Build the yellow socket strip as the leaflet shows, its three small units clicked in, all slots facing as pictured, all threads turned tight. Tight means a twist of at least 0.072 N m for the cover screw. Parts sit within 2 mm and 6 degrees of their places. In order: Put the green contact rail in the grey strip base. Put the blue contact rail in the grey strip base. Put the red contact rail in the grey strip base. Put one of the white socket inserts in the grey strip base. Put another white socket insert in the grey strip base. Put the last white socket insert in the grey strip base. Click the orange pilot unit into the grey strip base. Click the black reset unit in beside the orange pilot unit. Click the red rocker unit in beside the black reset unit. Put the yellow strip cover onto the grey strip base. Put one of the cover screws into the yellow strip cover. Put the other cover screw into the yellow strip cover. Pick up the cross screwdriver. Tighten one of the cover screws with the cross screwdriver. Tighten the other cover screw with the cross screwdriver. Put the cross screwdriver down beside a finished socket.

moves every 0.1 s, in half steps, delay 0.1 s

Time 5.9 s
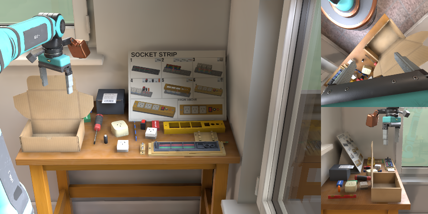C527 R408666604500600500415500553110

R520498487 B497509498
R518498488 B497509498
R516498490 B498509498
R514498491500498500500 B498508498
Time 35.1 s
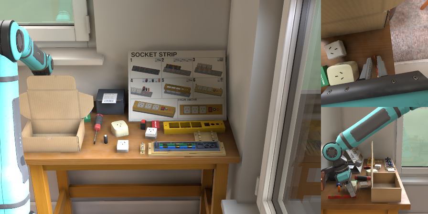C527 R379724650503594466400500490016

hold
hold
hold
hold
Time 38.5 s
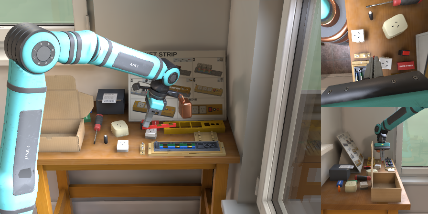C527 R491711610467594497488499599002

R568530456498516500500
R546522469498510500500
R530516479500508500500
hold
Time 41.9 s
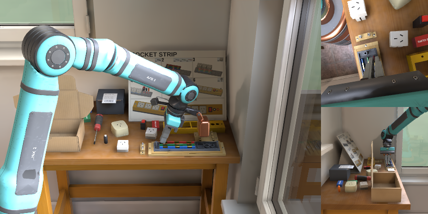C527 R503721603466594499499500600008

hold
hold
R498496500
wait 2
R498486500
R498474500502502498500
R494464510500504484500
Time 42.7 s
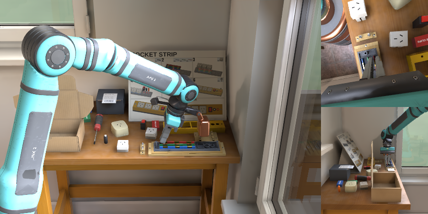C527 R503720603466594499499500600009

R488460521500506465500
R483464533500508445500
R481472541499510431540
R479478544498512420540
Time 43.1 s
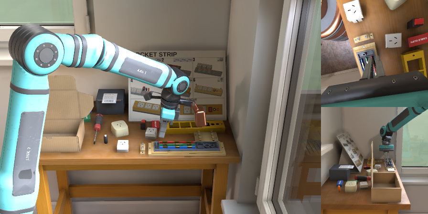C527 R501715606484599500502501600009

R480484546497512416540
R480486546497512415520
R480488546496512417500
R477490544494512419500
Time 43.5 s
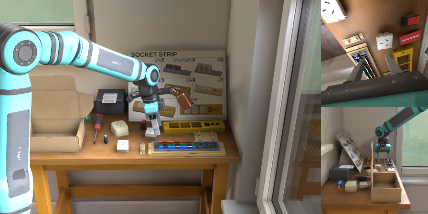C527 R499713612526596496509502600061

R477494544495510423500
R478500540496508435500
R481504533497506451500
R487504523499504469500
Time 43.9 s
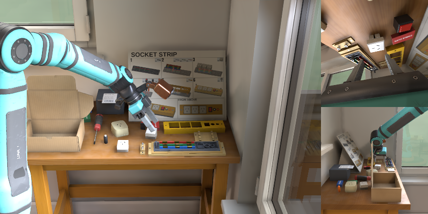C527 R495713619560580490515501599061

hold
hold
R500498498500500498500
hold
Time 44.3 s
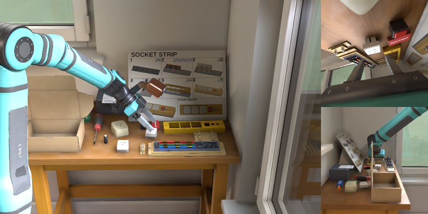C527 R494714621567573489516500599061

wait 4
R502498498
hold
hold
R500518500
R498536500
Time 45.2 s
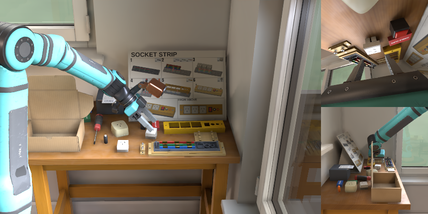C527 R494714621567573489516500599061

R498548502
R498546500
R498534498
R500522498
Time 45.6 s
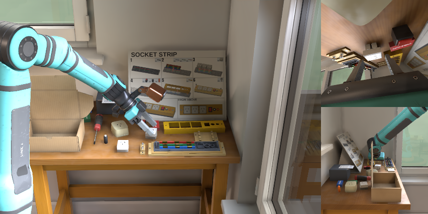C527 R494720621567573489516500599061

hold
hold
hold
R500498498500498500460
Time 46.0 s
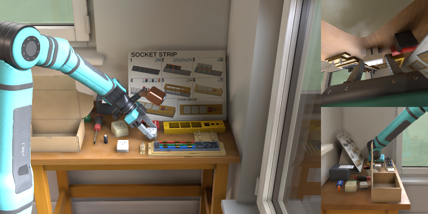C527 R494723621567573489516500599061

R500498498500498500460
R500498498500500500460
R500498498500500500490
R500498498500500500490
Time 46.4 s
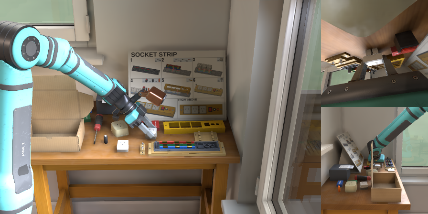C527 R494723621567573489516500599044

R500498500502500500490
hold
hold
R500498498500500500500
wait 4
R500488498
R502476498
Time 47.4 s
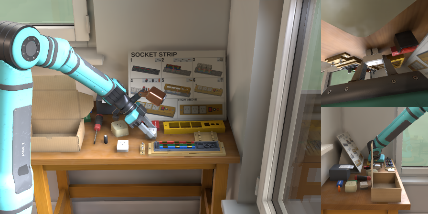C527 R494723621567573489516500599044

R514458491500498500500
R530444479500496500500
R557440462500492500500
R581446449500490500500
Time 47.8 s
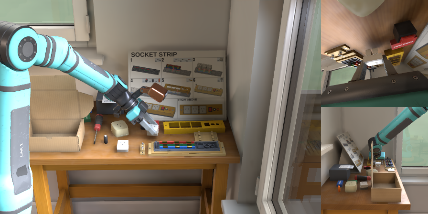C527 R497717620567574490514500599044

R599458439500488498500
R608468433502486498500
R613480429502484498500
R613488429502484498500
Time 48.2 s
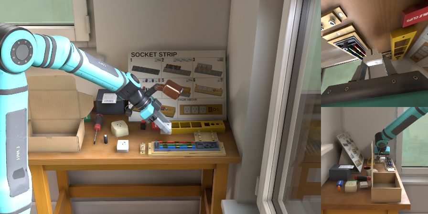C527 R513711610568574495507500600044

R604498433500486498500
R590504443500488498500
R568512456
R546516469
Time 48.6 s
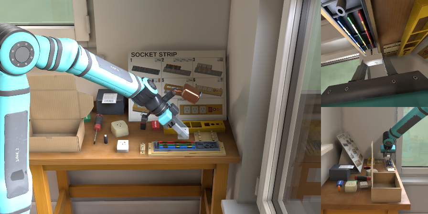C527 R528711600568573500500500600044

R527514482500498500500
hold
hold
hold
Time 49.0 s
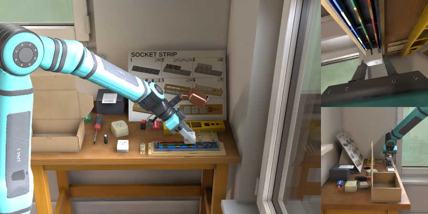C527 R531713598568573501499500600044

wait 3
R498498500
hold
R496498501
hold
R498496500
hold
hold
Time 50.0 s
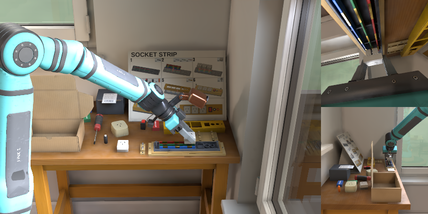C527 R531713598568573501499500600044

R498500500
R498504500
R496508499500498498500
R498510498
R498510498
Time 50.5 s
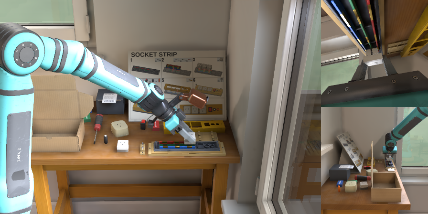C527 R531715598568573501499500600044

R498510500500500500500
R498512500
R498512500
R498512498
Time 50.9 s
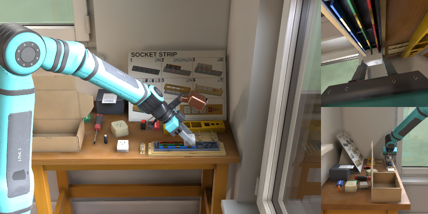C527 R531717599568573501499500600044

R498512498
R498512498
R498512498
R500510500
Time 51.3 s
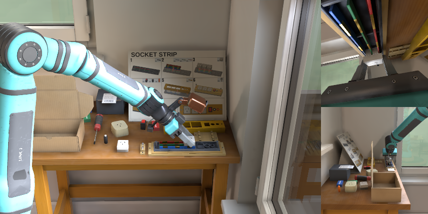C527 R531718598568573501499500600044

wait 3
R498498500
hold
hold
R500498498
R498498498
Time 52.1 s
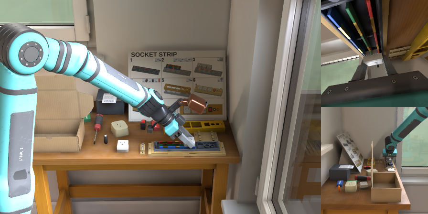C527 R531719599568573501499500600044

hold
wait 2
R500498500500500500510
hold
hold
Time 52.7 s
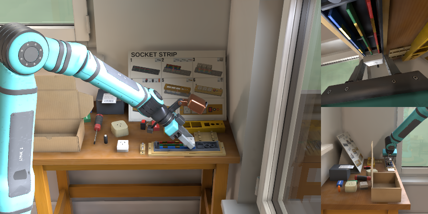C527 R531720599568573501499500600054

hold
R498492498
R498476498
R493456497
R471444498500500502500
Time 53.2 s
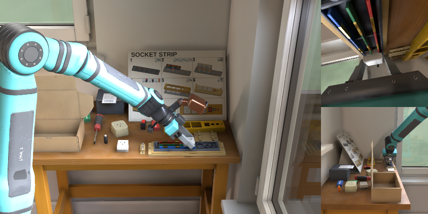C527 R531719599568573501499500600054

R442444497501500504500
R405454497500500508500
R378466497501502512506
R360478497500502516500
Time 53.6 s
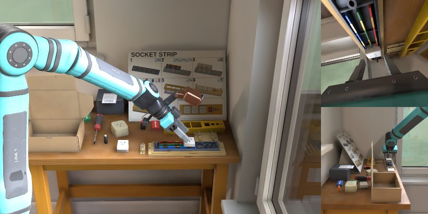C527 R522711598567575501499500600054

R352486497500502518500
R347494496500502518500
R347498496500502518500
R345504496500502518500
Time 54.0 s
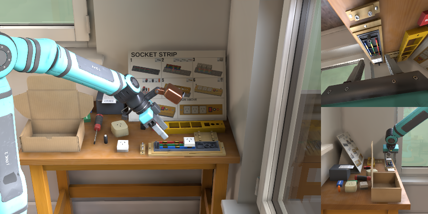C527 R501708598560580500500500600060

R349510495500502518500
R359516495500500516500
R378520495499500515500
R407524496
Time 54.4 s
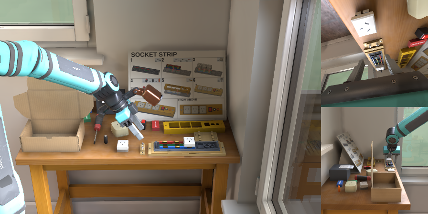C527 R478710598553585500501500600060

R434524499
R461520499
hold
hold
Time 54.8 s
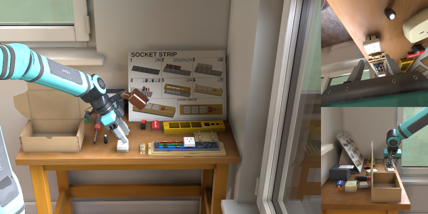C527 R468714598551586500501500600060

hold
hold
hold
R500518500
R498536500500500502500
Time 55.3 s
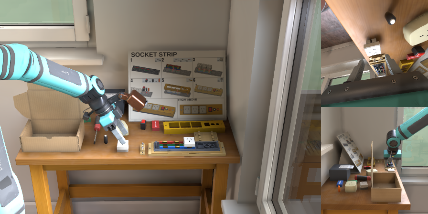C527 R468714598550586500501500600060

R498548500
R498546500
R500534500
R500522500
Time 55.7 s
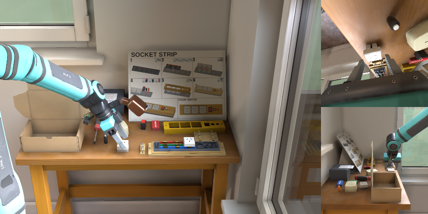C527 R468720598550587500501500600060

hold
hold
hold
R500498498500500500460
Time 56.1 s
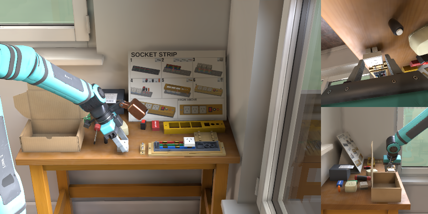C527 R468723598550587500501500600060

R500498498500500500460
R500498498500500500460
R500498498500500500490
R500498498500500500490
R500498498500500500490
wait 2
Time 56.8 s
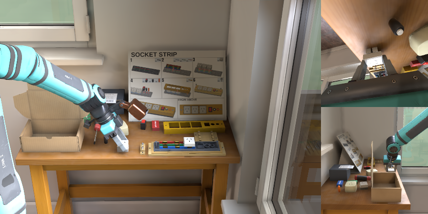C527 R468723598549587500501500600044

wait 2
R498488498
R502476500
R520456499
R547440500
R582436500
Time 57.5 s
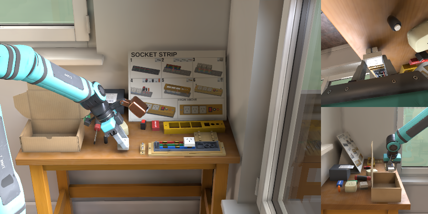C527 R469720598549587500501500600044

R613442501
R635456500
R646468500
R651480499500498498500
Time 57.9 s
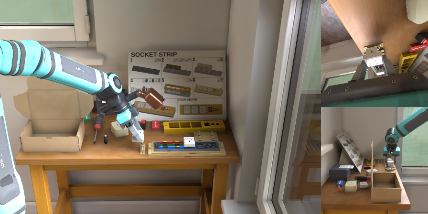C527 R488711599549587500501500600044

R651488499
R646500500
R631508499502498498500
R602516499
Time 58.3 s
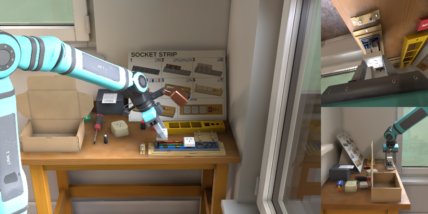C527 R510710598549587500500500600044

R571522498
R541518499
R520510499
hold
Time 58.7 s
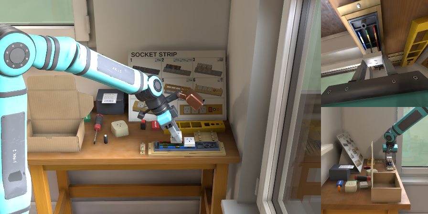C527 R519713598549587501499500600044

hold
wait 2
R498500498
R498504498
R498508498
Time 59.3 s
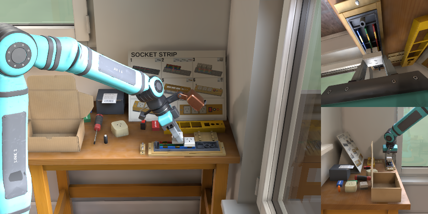C527 R520714598549587501499500600044

R498510500
R498510500
R498512500
R498512498
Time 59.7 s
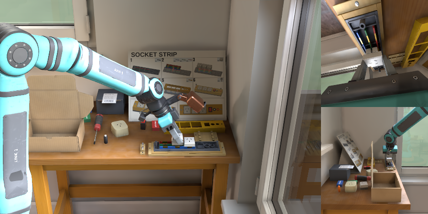C527 R520716598549587501499500600044

R498512498
R498512498
R498512500
R500512500
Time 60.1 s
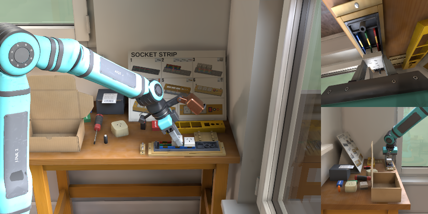C527 R519718598549587501499500600044

R500512500
hold
R498504498
hold
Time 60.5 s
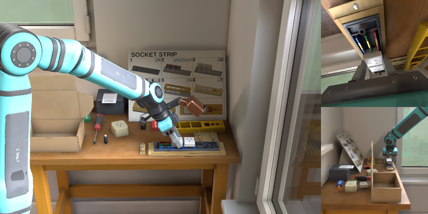C527 R520720598549587501499500600044

hold
hold
R500500500500500500510
hold
hold
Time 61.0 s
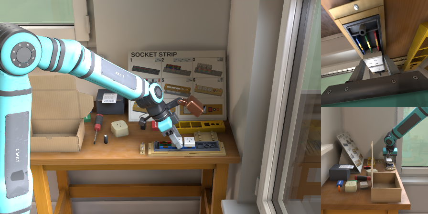C527 R519720598549587501499500600054

hold
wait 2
R498476498
R496454501500498500500
R484434510498494502500
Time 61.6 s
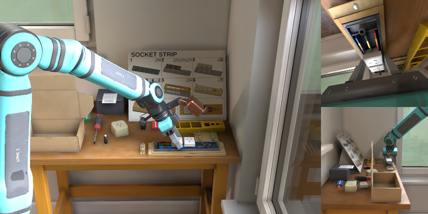C527 R520719598549587501499500600054

R464430522497488507500
R434438544497478515500
R405450560497468521505
R383462572496460526500
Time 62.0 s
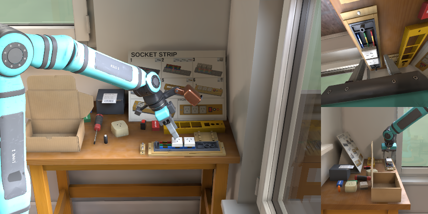C527 R512709604544590504490501600059

R370470577494456526500
R363474576492452526500
R361478575490448527500
R358480571490444527500
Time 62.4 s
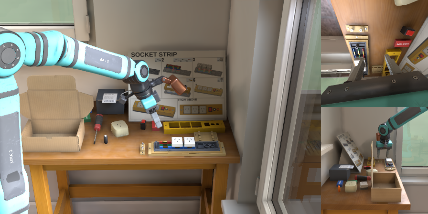C527 R495705614533594508470502595059

R357480567488440527500
R354482564485436526500
R356480559483432526500
R355480555481428523500
